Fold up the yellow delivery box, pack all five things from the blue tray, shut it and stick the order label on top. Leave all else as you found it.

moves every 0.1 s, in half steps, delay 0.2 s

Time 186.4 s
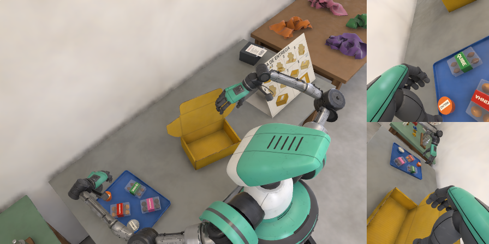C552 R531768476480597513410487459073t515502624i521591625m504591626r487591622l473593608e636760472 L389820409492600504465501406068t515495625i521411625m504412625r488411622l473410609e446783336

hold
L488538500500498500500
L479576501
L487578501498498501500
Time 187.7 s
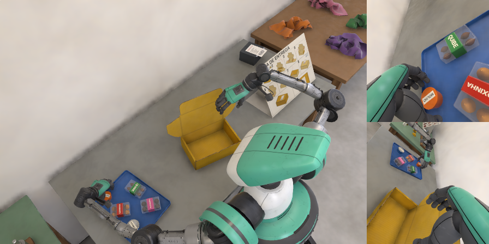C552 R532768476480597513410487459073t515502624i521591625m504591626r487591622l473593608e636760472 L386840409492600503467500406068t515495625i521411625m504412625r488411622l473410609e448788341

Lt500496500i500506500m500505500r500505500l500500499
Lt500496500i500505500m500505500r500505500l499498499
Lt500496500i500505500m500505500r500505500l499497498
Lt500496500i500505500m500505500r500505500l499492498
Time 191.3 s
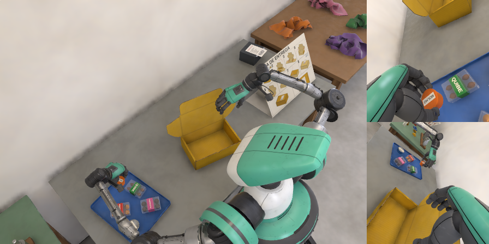C552 R532767475480597513410487459073t515502624i521591625m504591626r487591622l473593608e636760472 L409819420491600504452499412036t515481625i521430625m504429626r488435622l473410609e447788335

L622492557502520499500
L623492554500520500500
L623490554500520500500
L621488556501518497500e509508547
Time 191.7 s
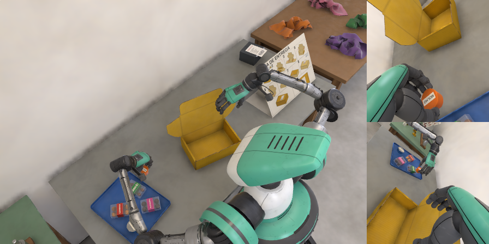C552 R532768476480597513410487459073t515502624i521591625m504591626r487591622l473593608e636760472 L436818432493600505438500421036t515481625i521430625m504429626r488435622l473410609e450793338

L619488557501518497500
L619488557500518500500
L621488556500520500500
L621490556502520499500
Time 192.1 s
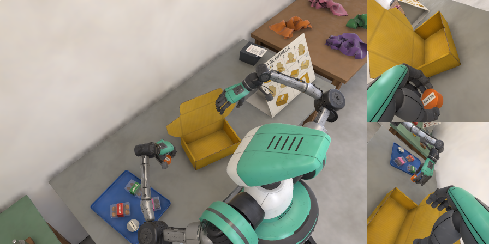C552 R532768475480597513410487459073t515502624i521591625m504591626r487591622l473593608e636760472 L463815445494600506428500431036t515481625i521430625m504429626r488435622l473410609e452795348

L622494553502520499500
L622500553500520500500
L622506550500522500500
L623514547502522499500
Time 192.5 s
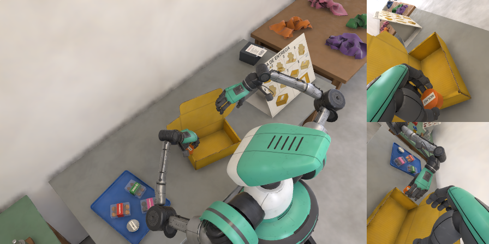C552 R532768476480597514410487459073t515502624i521591625m504591626r487591622l473593608e636760472 L489814457495600507418500443036t515481625i521430625m504429626r488435622l473410609e458796364

L614520541502520499500
L570514524502512499500
L523504507
hold
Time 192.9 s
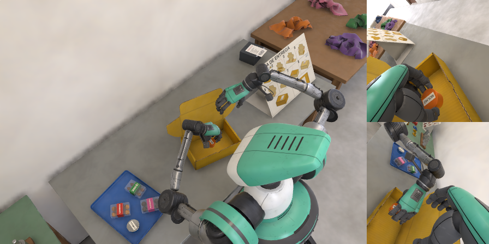C552 R532768476480597513410487459073t515502624i521591625m504591626r487591622l473593608e636760472 L515817466496600507410499456036t515481625i521430625m504429626r488435622l473409609e469796379

hold
hold
hold
L500538500
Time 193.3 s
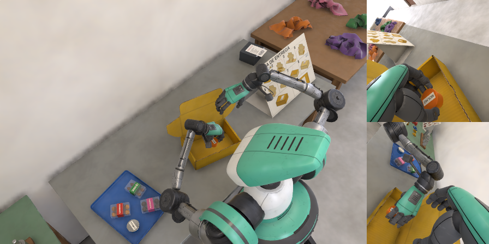C552 R531767475480597513410487459073t515502624i521591625m504591626r487591622l473593608e636760472 L515817466496600508410500456036t515481625i521430625m504429626r488435622l473409609e470796380

L498578501
L497590499
L497580499
L499564498
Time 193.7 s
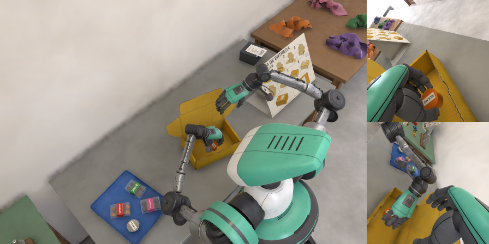C552 R532768476480597513410487459073t515502624i521591625m504591626r487591622l473593608e636760472 L515828467496600508410500456036t515481625i521430625m504429626r488435622l473409609e471800378

L499542498t499492498i499504499m501504498
L500520500t500497500i500501500m500501500
Lt500501500i500499500m500499500r500499500
Lt500501500i500498500m500498500r500498500l500499499
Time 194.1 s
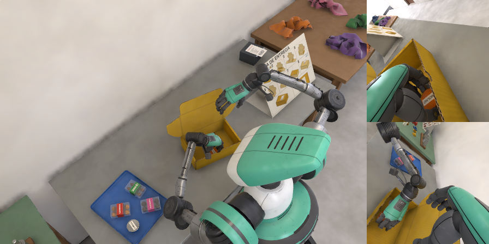C552 R532767476480597513410487459073t515502624i521591625m504591626r487591622l473593608e636760472 L515840466497600508410501456036t515481624i521430625m504429625r488435622l473409609e473805375

Lt500502500i500498500m500498500r500497500l500498499
Lt500502500i500497500m500497500r500497500l500497499
Lt500505500i500493500m500493500r500493500l500493497
Lt500506500i500491500m500491500r500488500
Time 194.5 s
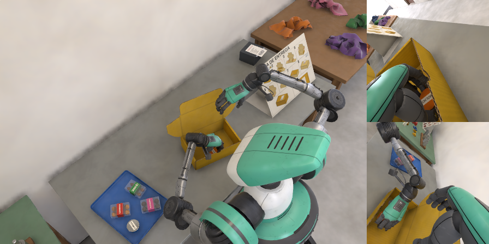C552 R532768476480597513410487459073t515502624i521591625m504591626r487591622l473593608e636760472 L515841466496600508410500456041t515483624i521428625m504427626r488433622l473411609e473805375

Lt500504500r500488500l499495498
Li500496500m500497500r500493500l499498499
Lr500496500
Ll500501500
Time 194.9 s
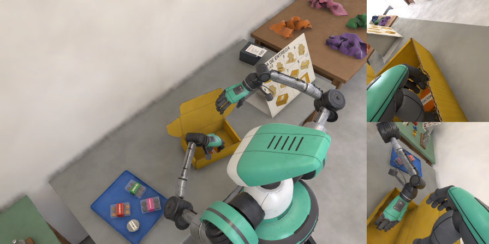C552 R532768476480597513410487459073t515502624i521591625m504591626r487591622l473593608e636760472 L515841466496600508410500456055t515489624i521419625m504418626r488420622l473406607e473805375

Ll499500500
Ll499500500
Ll499500500
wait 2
L500472500l500504500
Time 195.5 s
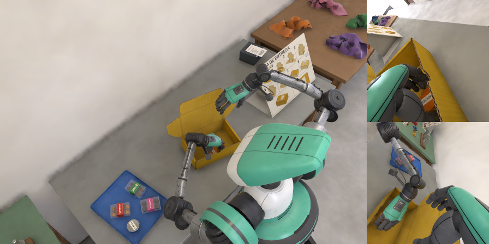C552 R532768476480597513410487459073t515502624i521591625m504591626r487591622l473593608e636760472 L515841466496600508410500456055t515489624i521418625m504418626r488418622l473411609e473805375

L500444500l499502500
L499416498l500506500
L494402494i500499500m500499500r500499500l499498499e479460516
L464418480500494500500l499496498
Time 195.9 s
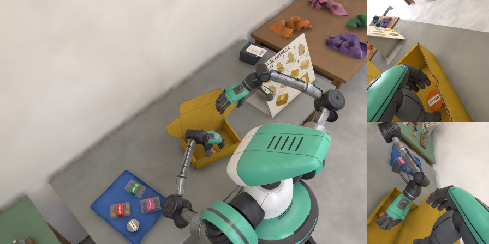C552 R532768476480597513410487459073t515502624i521591625m504591626r487591622l473593608e636760472 L515835467496600508410500456055t515489624i521418625m504418626r488418622l473417611e472803376

L429448463501488497500t500502500i500498500m500498500r500498500l499493498
L404474447501484494500r500498500l499494498
L392488439501480494500t500503500i500497500m500498500r500497500l500499499
L389496438501478497500l499495498
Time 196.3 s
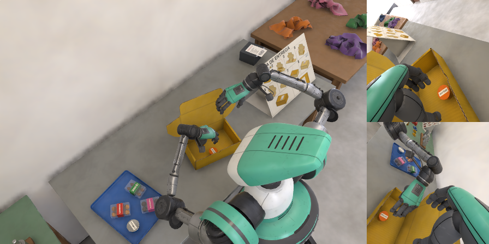C552 R532768476479597513410487459073t515502624i521591625m504591626r487591622l473593608e636760472 L505817461497600509413502451057t515489624i521417625m504417626r488417622l473418611e466797374

L389500438501478497500t500502500i500498500m500498500r500498500l499491498
L389502438502478496500t500502500i500498500m500498500r500498500
L389504438502478496500t500502500i500498500m500497500r500497500l499495499
L388506441502476496500t500502500i500498500l500497499
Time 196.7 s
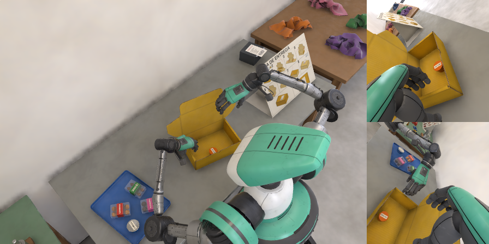C552 R532768476479597513410487459073t515502624i521591625m504591626r487591622l473593608e636760472 L480816448499599510422505437062t515492624i521415625m504415626r488414622l473414610e457799355

L388508444502476496500t500503500i500498500m500498500r500498500l500497499
L388508444503478498500i500498500m500498500r500498500
L386508445503480498500t500503500i500497500m500497500r500498500l500498499
L386508447503480498500r500498500l500498499
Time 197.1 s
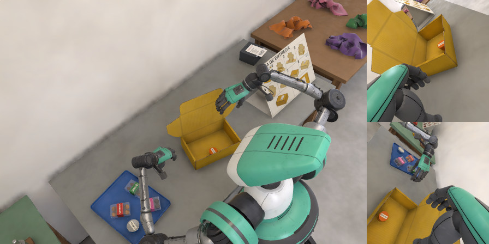C552 R532768475479597513410487459073t515502624i521591625m504591626r487591622l473593608e637760472 L456818435500599513435509425067t515494625i521412625m504412626r488411622l473409609e453799337

L386506447502482499500t500503500i500497500m500497500r500497500l500498499
L387504446502484499500
L395502451503486498500
L435502468502490499500l500499500
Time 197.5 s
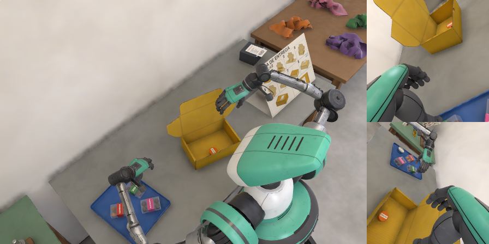C552 R532768475479597513410487459073t515502624i521591625m504591626r487591622l473593608e636760472 L430819423499599515446512417073t515497625i521409625m504409626r488408622l473407608e452796327

L479500490
hold
hold
hold
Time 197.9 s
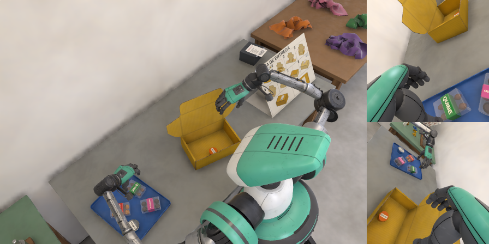C552 R531768475480597513410487459073t515502624i521591625m504591626r487591622l473593608e636760472 L419820417500599516452514414075t515498625i521408625m504408626r488407622l472406607e451794324

L501536502500502500500e503506498
L500572504e509516499
L499576503
L501562502
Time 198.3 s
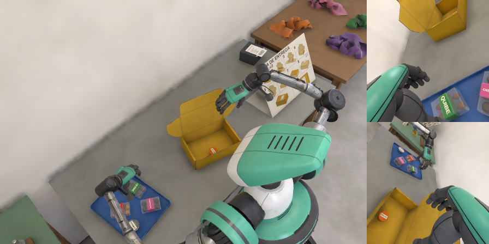C552 R532767475479597513410487459073t515502624i521591625m504591626r487591622l473593608e636760472 L419823418499599516451514414075t515498625i521408625m504408626r488407622l473406607e451794324

L500550500
L500540500
L500522500
hold
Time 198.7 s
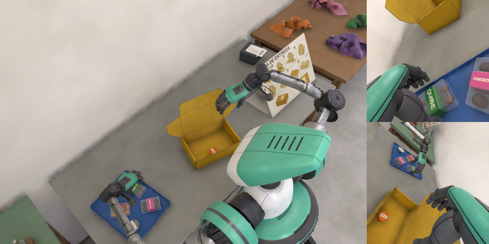C552 R532768476480597513410487459073t515502624i521591625m504591626r487591622l473593608e636760472 L419837418500599516451514414075t515498625i521408625m504408626r488407622l473406607e453798325

hold
Lt500498500i500503500m500503500r500502500l500502501
Lt500496500i500505500m500505500r500504500l500504502
hold
Lt500496500i500505500m500505500r500504500l500504501
Lt500496500i500505500m500505500r500504500l500506500
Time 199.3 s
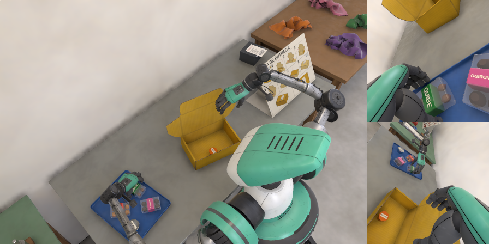C552 R532768475480597513410487459073t515502624i521591625m504591626r487591622l473593608e636760472 L419840418499599516451514414071t515497625i521411625m504410626r488409622l473408608e454799325

Lt500496500i500505500m500505500r500504500l500505500
Lt500496500i500505500m500505500r500505500l500505500
Lt500496500i500505500m500505500r500505500l500505500
Lt500496500i500505500m500506500r500505500l500505500
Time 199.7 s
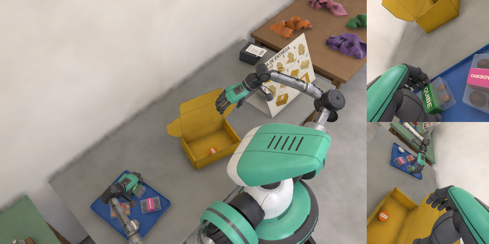C552 R532768475480597513410487459073t515502624i521591625m504591626r487591622l473593608e636760472 L419840418499599516451514414060t515492625i521417625m504417626r488414622l473415609e454799325

Lt500496500i500505500m500506500r500505500l500505500
Lt500498500i500501500m500501500r500507500l500504500
Lt500493500i500502500m500501499
Lt501487499i499504499r500502499
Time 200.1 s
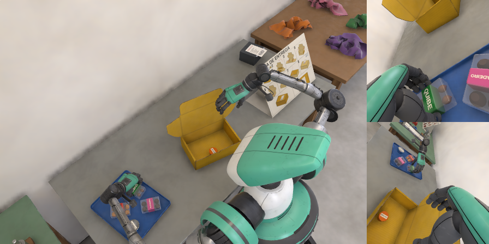C552 R532768476480597513410487459073t515502624i521591625m504591626r487591622l473593608e636760472 L419840418499599516451514414053t515490625i521422626m504421626r488420622l473421609e454799325

Lm500502499
Lt500486498i500506499m500504499l500502500
Lt500487499
Lt499488499i500507500r500501500
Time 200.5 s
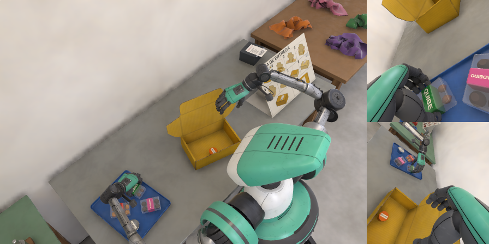C552 R532768475480597513410487459073t515502624i521591625m504591626r487591622l473593608e636760472 L419840418499599516451514414052t516489625i521421625m504421625r488422622l473424609e454799325

hold
hold
L502482499
L502462499
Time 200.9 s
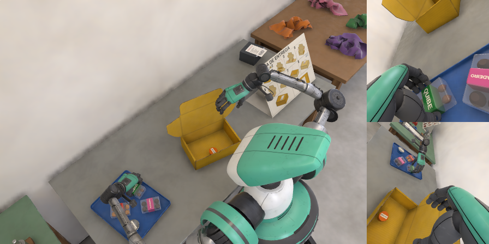C552 R532768476480597513410487459073t515502624i521591625m504591626r487591622l473593608e636760472 L419840418499599516451514414052t515489624i521422626m503421625r487421621l473425609e454799325

L500434500
L505418504500502500500
L525422520500504500500
L551442539500508500500
